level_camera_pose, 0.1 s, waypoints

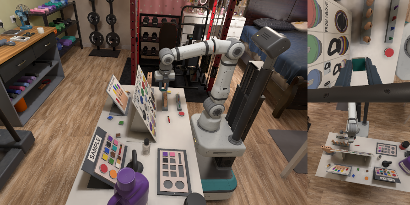R 92 610 978, 2 99 16, 99 -5 16, 26. Camera 1607, 3 59 81, 100 -5 0
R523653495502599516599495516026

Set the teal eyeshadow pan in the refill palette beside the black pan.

R528660470498599515584493553020
